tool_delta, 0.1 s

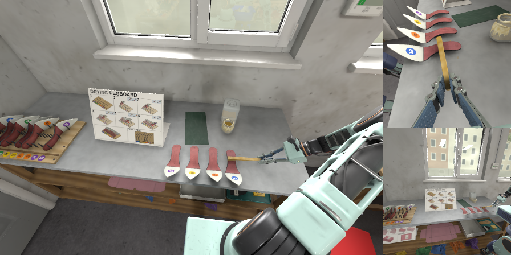R 364 716 408, -73 67 11, 7 -9 99, 13. Base. Head 6 49. Camera 762, 0 75 66, 100 0 0

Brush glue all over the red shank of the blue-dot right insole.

R511499515500500500496 B500500500 E499500
